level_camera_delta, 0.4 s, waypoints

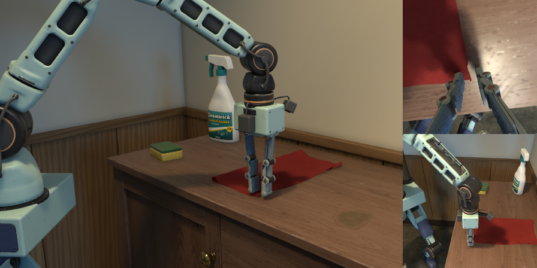R 112 399 1146, -1 100 1, 69 1 -72, 24. Camera 429, -1 24 97, 100 5 0

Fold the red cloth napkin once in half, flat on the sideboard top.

R500506500500501500500
